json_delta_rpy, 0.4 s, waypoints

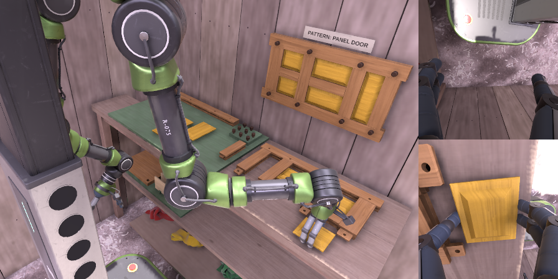R 414 -529 868, -3 0 -100, -100 0 3, 78, tips 0 -48 145, 12 47 146, -12 47 146. L 109 220 619, -17 0 -98, -98 0 17, 126, tips 0 75 145, 12 -74 147, -12 -74 147. Base. Camera -263 -681 1574, 63 56 -54, 69 -73 5

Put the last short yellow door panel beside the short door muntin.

{"right": {"position": {"x": 29.7, "y": 1.4, "z": -0.7}, "rotation": {"roll": 0.0, "pitch": 0.0, "yaw": -0.4}, "grip": 0.50, "thumb": {"thumb_x": 0.0, "thumb_y": 23.4, "thumb_z": -2.8}, "index": {"index_x": 0.0, "index_y": -19.6, "index_z": -1.9}, "middle": {"middle_x": 0.0, "middle_y": -20.6, "middle_z": -1.9}}, "left": {"position": {"x": 0.1, "y": 0.0, "z": 0.0}, "rotation": {"roll": -0.1, "pitch": 0.0, "yaw": 0.0}}, "base": {"forward": 0.1, "left": -0.2, "turn_left": 0.0}}
